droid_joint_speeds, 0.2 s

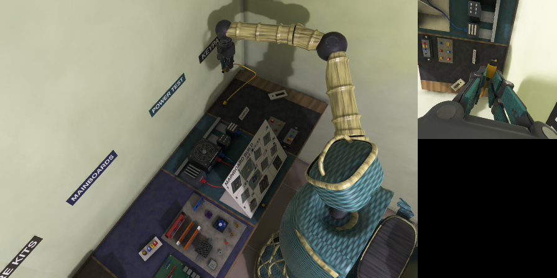R joints 128 43 46 74 -60 -84 -69, 864 -435 389, 0 1 -100, 100 -4 0, 16. Torso joints 731. Base. Camera 88 414 1513, 42 -33 -85, -75 -65 -11

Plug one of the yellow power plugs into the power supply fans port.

[0.05, -0.25, 0.14, -0.16, 0.13, -0.19, 0.12, 1.00, 0.010, 0.000, 0.000, 0.00]
